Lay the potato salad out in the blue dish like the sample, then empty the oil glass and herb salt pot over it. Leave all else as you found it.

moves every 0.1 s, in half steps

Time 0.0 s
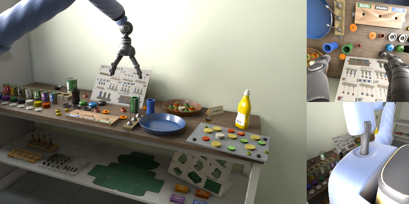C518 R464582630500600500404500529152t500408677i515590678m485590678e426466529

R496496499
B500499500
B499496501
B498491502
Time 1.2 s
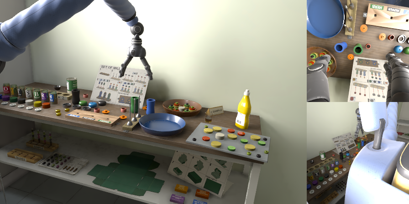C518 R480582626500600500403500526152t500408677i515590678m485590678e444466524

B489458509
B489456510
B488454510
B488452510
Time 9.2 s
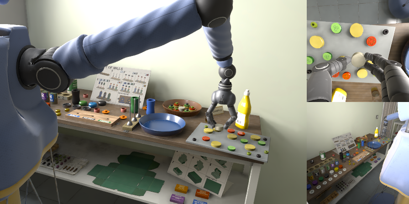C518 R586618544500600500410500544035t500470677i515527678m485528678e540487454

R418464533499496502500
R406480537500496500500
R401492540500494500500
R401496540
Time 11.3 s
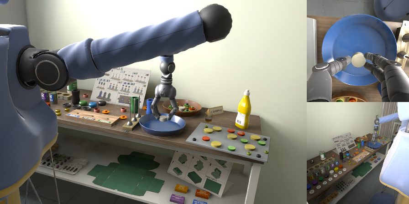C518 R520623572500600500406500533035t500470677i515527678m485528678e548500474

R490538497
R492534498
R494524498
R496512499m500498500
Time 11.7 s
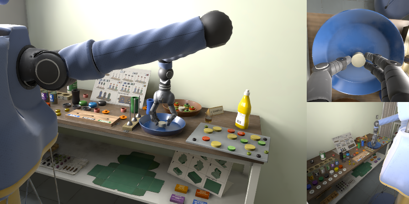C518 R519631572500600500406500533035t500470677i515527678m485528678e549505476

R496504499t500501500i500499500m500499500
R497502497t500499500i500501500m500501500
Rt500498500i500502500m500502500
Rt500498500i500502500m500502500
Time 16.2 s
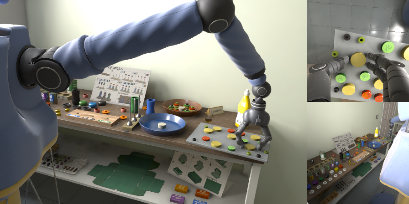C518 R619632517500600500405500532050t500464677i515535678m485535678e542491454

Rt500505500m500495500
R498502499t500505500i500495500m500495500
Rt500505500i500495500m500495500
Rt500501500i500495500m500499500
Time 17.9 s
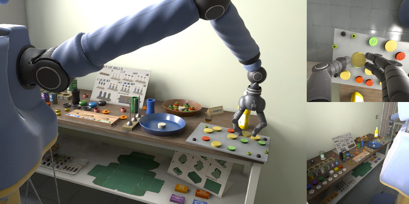C518 R611617523501600500405501532039t500469677i515530678m485531678e537482453

R414480559
R410494564
R412496564
R410498564
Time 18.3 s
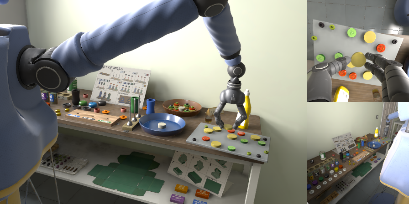C518 R593616537501600500405501532039t500469677i515530678m485531678e536480453

R411496562
R409496561
R409496563
R410498564
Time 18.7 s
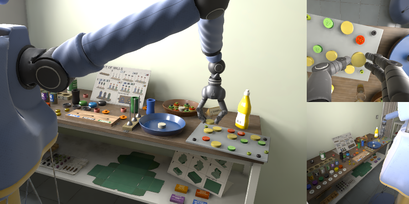C518 R575615551501600500405501532039t500469677i515530678m485531678e538482456

R411498562
R411498562e517524539
R411498562e518526543
R412496564501500503500e519530546
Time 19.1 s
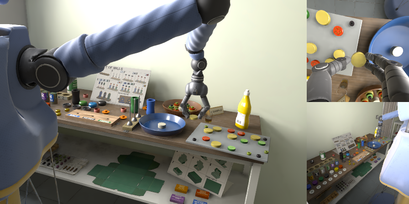C518 R556616564501600500405501532039t500469677i515530678m485531678e541485463

R410496564e518530550
R410500564e515526557
R412504560
R419512556
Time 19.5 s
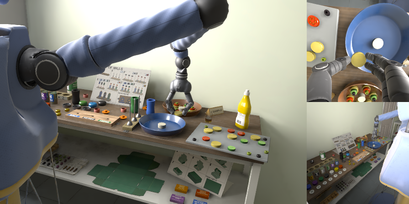C518 R538617578501600500405501532039t500469677i515530678m485531678e544489475

R430520549
R449528534
R471532520501498503500
R487522507
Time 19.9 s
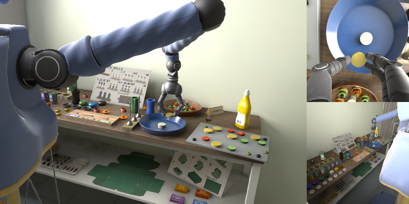C518 R529623585500600500405500532039t500469677i515530678m485531678e544492486

R496510501
hold
hold
R498512499500502500500
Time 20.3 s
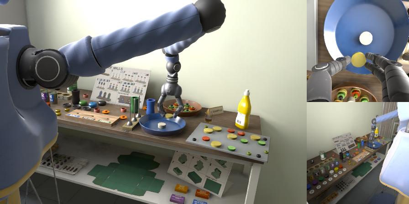C518 R529624585499600500405499532039t500469677i515530678m485531678e545493486

R497528501
R498536499
R498532499501500498500
R497524497
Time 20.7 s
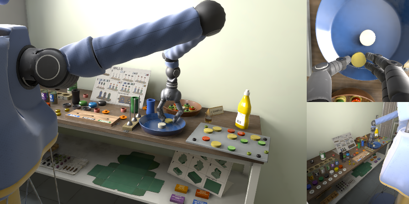C518 R529632585500600500405500533039t500469677i515530678m485531678e546496489

R496512499
R498506499
hold
hold
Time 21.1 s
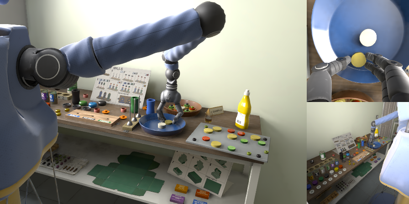C518 R529634585500600500405500533039t500469677i515530678m485531678e546497490

hold
Rt500501500m500499500
R499494497t500501500i500499500m500499500
Rt500499500i500502500m500502500
Rt500497500i500503500m500503500
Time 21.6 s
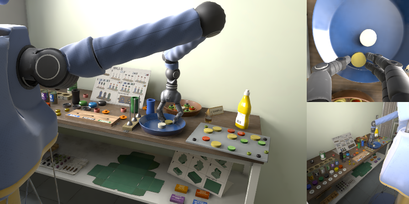C518 R529633585500600500405500533041t500468677i515531678m485532678e546497490

Ri500503500m500503500
Rm500501500
R496494499t500499500
R496484499i500501500
R498468499
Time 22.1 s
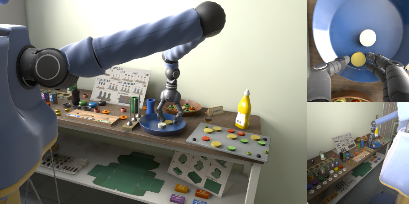C518 R529632585500600500405500533046t500465677i515533678m485534678e546496489

R499448497
R503434497t500497500i500503500m500502500
R526432483
R556440469i500502500
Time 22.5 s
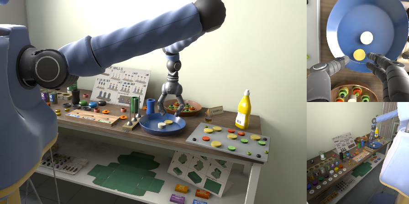C518 R531621584500600500405500533049t500463677i515535678m485535678e545492484

R580462454e499494445
R592480449e497496449
R597492447e497498455
R599496447e495496463
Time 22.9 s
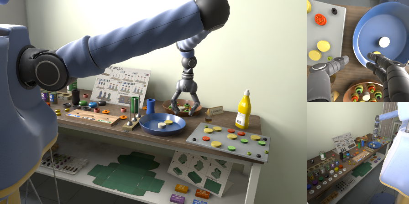C518 R550616574499600501405499532051t500463677i515536678m485536678e544491471

R596498449
R594500448
R589508451
R579516456
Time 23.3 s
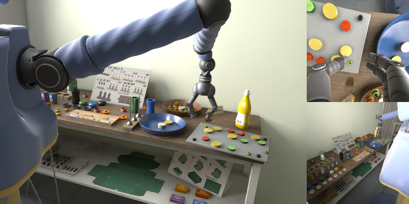C518 R570617564499600500405499532051t500462677i515536678m485536678e543489465

R556526468
R531528481
R511520491
R504508495
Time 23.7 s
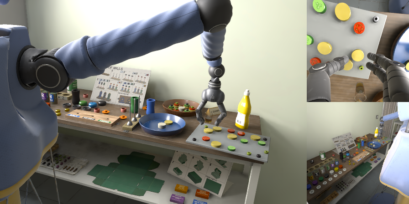C518 R579623559499600500405499533051t500462677i515536678m485536678e544491464

hold
hold
hold
hold
R498514499
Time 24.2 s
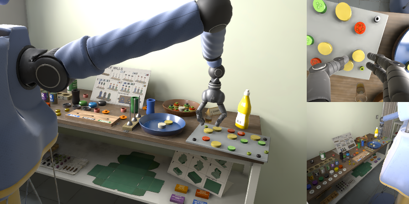C518 R579623559500600500405500533051t500462677i515536678m485536678e544491464

R499534502
R500542500
R500536500501500498500
R497520497
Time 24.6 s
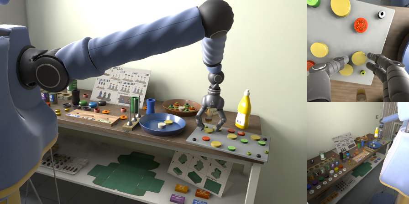C518 R580631559500600500405500533051t500462677i515536678m485536678e546496465

R497506497t500505500i500495500m500496500
R498498499t500506500m500495500
R498500499t500506500i500495500m500495500
Rt500506500i500495500m500495500
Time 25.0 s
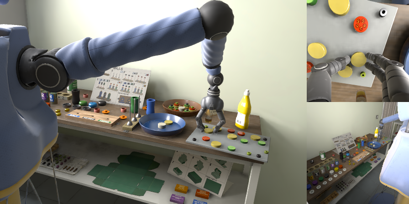C518 R579632559501600500405501532042t500467677i515532678m485531678e546497466

Rt500506500i500495500m500495500
Rt500502500i500499500m500499500
Rt500504498i500498499m500497499
hold
Rt500505498i500497499
R499496497
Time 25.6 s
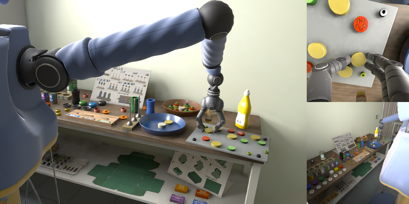C518 R579632559500600500405500532038t500469676i515530678m485530678e546497466

hold
R498494499
R496482499
R496466499500498500500
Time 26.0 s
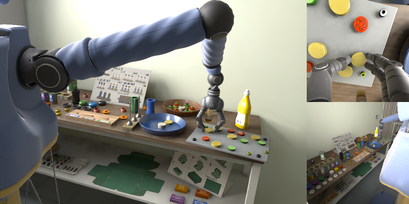C518 R579631559500600500405500533038t500469676i515530678m485530678e546497465

R496442499500492500500
R489430501500484500500
R457436516500474500500e485460508
R421452530500468500500
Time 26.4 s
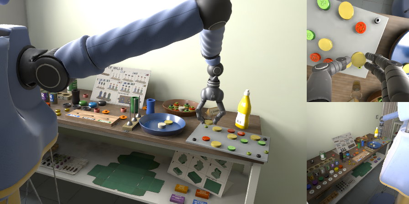C518 R576619560501600500402500522038t500470676i515530678m485530678e542488465

R402474538500466500500
R394488542499468502500
R392496541499470502500
R392498541499470502500
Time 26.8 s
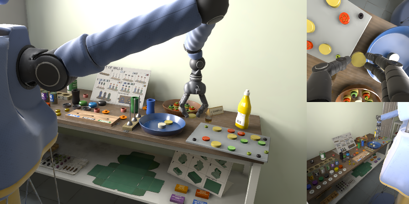C518 R555616569501600500400501498038t500470676i515530678m485530678e542485470

R391496541501470503500e502502539
R390496543501470503500
R391498541501470503500
R392504541499470502500
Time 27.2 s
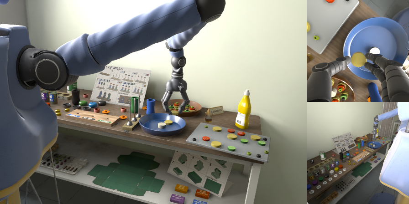C518 R532616579501600500403500476038t500470676i515530678m485530678e541484480

R399512539499470502500
R411522535501470503500
R438532524501474503500
R465534512501480503500
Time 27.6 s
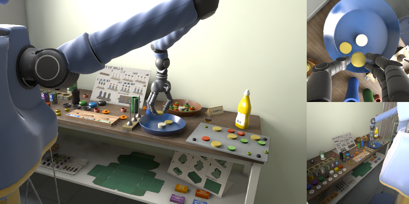C518 R514621586500600499410500456038t500470676i515530678m485530678e539482494

R484522503501488503500
R494508500
hold
R498498499502500501500
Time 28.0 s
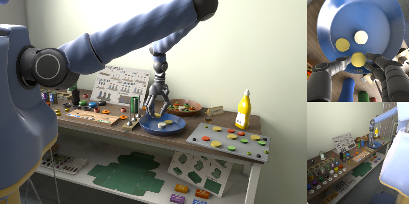C518 R512625587499600499413499451038t500470676i515530678m485530678e540483496

hold
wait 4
R499496497
hold
hold
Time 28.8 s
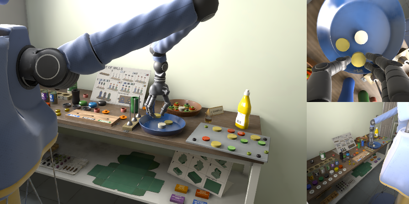C518 R513625587499600500413499451038t500470676i515530678m485530678e540484496

hold
R500514500501500498500
R499530502
R499538502
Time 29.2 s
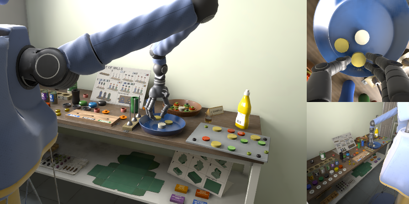C518 R513629587500600500413500451038t500470676i515530678m485530678e540485498

R499534502
R498524499
R499512497
R499504497
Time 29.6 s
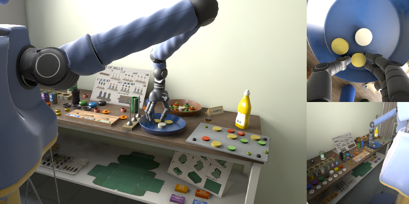C518 R513634587500600500413500451038t500470676i515530678m485530678e541488500

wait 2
R498500499
R496498499t500502500
R497496497t500501500i500499500m500499500
Rt500499500i500501500m500501500
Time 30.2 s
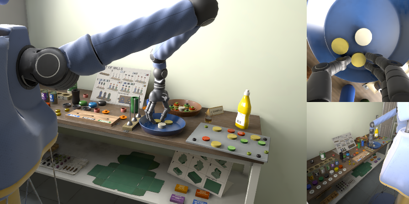C518 R513634587500600500413500451039t500469677i515530678m485530678e541488500

R499496497t500498500i500502500m500502500
R498496499t500497500i500503500m500503500
hold
hold
Rt500499500
hold
Rt500499500
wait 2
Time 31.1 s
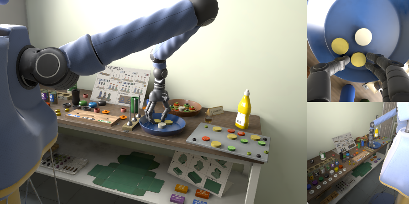C518 R513634587500600500413500451046t500465677i515533678m485533678e541488500

R499482497
R499466497
R496446499
R503432499t500498500i500503500m500503500
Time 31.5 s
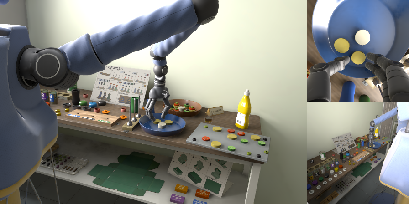C518 R513628587500600500413500451046t500465677i515533678m485533678e541485497

R531430489e491472463
R562440476t500498500i500502500m500502500e496482446
R586462467e502496440
R598482462e507510446
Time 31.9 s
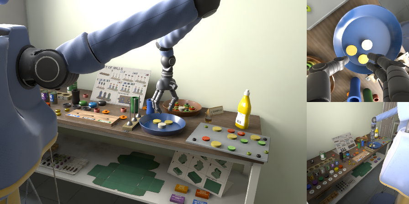C518 R524616583499600501413500451050t500463677i515536678m485536678e540481485

R604492462499500497500e508512454
R604496462e506510462
R604496462
R605496460
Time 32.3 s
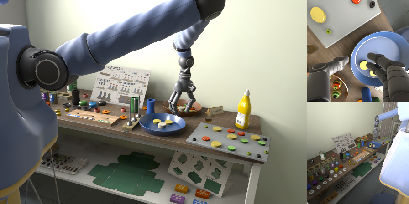C518 R547616575499600500413500451050t500463677i515536678m485536678e540483476

R605496460
R605498460
R604498462
R604496462
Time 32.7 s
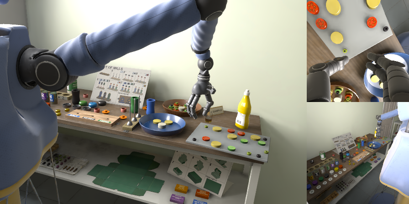C518 R569616567499600500413499451050t500463677i515536678m485536678e540483471

R604496462
R604496462
R603498459
R605498460
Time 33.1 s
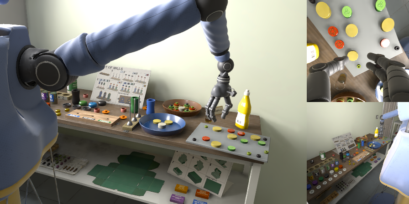C518 R592616559499600500413499451050t500463677i515536678m485536678e541483471

R603496461
R604496462
R604498462
R603500461
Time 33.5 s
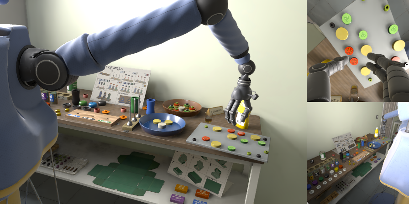C518 R615616551499600500413499451050t500463677i515536678m485536678e542487475

R596508463
R586516468
R560526477
R535530484
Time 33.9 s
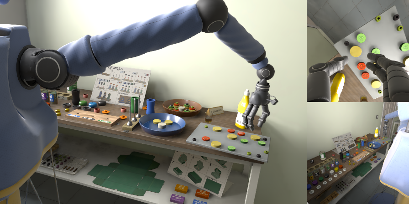C518 R633619545499600499413499451050t500463677i515536678m485536678e545493482

R513520492
R503506497
hold
hold
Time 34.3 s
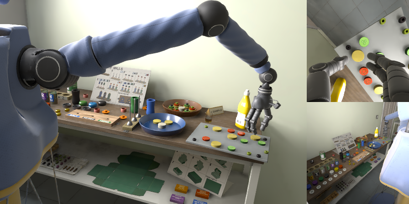C518 R635623544500600500413500451050t500463677i515536678m485536678e546496483

hold
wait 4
R494494498
hold
hold
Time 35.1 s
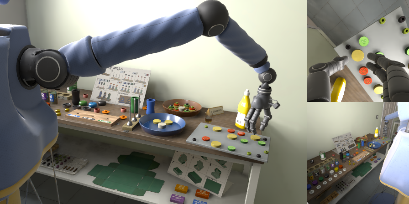C518 R635623544500600500413500451050t500463677i515536678m485536678e546496483

hold
R498516499
R500534500502500501500
R500544500
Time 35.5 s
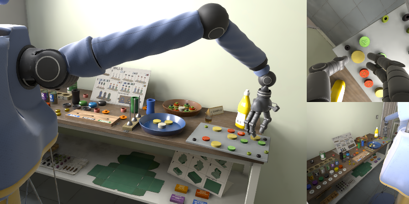C518 R635628544500600500413500451050t500463677i515536678m485536678e547498483

R498536499
R496520499
R494506498t500504500i500496500m500495500
R494500498t500505500i500495500
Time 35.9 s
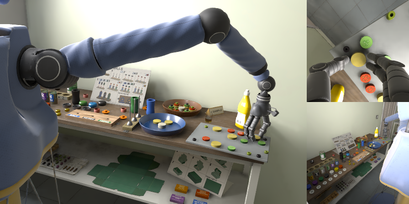C518 R635632544500600500413500451047t500465677i515534678m485534678e548501483

R497500497t500505500i500495500m500495500
Rt500505500i500495500m500495500
Rt500505500i500495500m500495500
Rt500499500i500499500m500499500
Rt500503499i500498499m500498499
hold
R496498499t500504499
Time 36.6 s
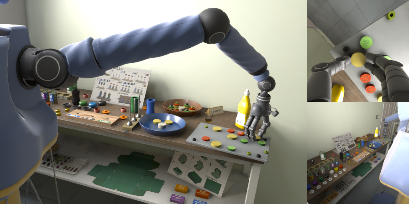C518 R635632544500600500413500451039t500469676i515530678m485530678e548502483

Ri500498500m500498500
hold
R497494497
R497484497
R496468499
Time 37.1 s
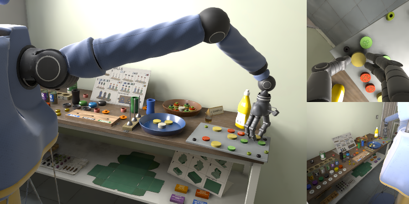C518 R635631544500600500413500451039t500469676i515530678m485530678e548501483

R494446498500496500500
R490434499500490500500
R462434507500484500500
R431448514500478500500
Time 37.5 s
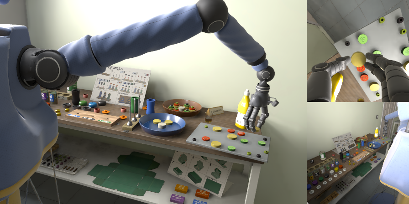C518 R630619545500600500417500444039t500469676i515530678m485530678e545493481

R406464518500478500500
R395480519500478500500
R390492522499480502500
R392496522499480502500
